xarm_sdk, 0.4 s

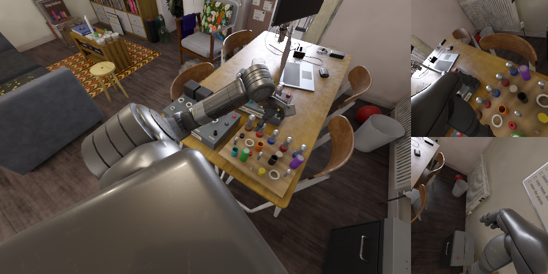R 554 -229 1335, 0 0 -100, 100 0 0, 96, tips 15 -12 123, 21 106 124, 4 106 125, -13 107 122, -28 104 102. L 440 270 992, -1 -3 -100, -100 2 1, 96, tips 15 12 123, 23 -106 124, 6 -106 125, -10 -40 66, -22 -39 60. Base. Head 58 54. Camera 32 62 1452, 31 49 -81, 85 -53 0
right.set_servo_cartesian([553.7, -228.7, 1335.4, -180.0, 0.1, 90.0])
right.set_gripper_position(850)
right.move_thumb(14.9, -12.0, 123.1)
right.move_index(21.1, 105.6, 124.2)
right.move_middle(3.9, 106.3, 125.3)
right.move_ring(-12.5, 106.7, 121.6)
right.move_little(-28.1, 104.4, 102.2)
left.set_servo_cartesian([439.7, 270.3, 992.2, 179.2, -1.8, -91.0])
left.set_gripper_position(850)
left.move_thumb(15.1, 12.3, 123.0)
left.move_index(23.2, -105.5, 124.3)
left.move_middle(6.2, -106.2, 125.3)
left.move_ring(-9.7, -40.4, 66.2)
left.move_little(-21.7, -39.4, 59.5)
base.move(0.0, 0.0, 0.0)
head.move(57.8, 54.4)

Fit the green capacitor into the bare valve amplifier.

right.set_servo_cartesian([554.1, -229.0, 1335.2, -180.0, 0.1, 90.0])
left.set_servo_cartesian([411.5, 280.5, 978.3, 179.9, -0.4, -90.1])
left.move_thumb(15.1, 12.0, 123.1)
left.move_index(22.6, -105.7, 124.2)
left.move_ring(-9.8, -40.7, 66.4)
left.move_little(-21.6, -39.5, 59.5)
base.move(0.1, 0.0, 0.0)
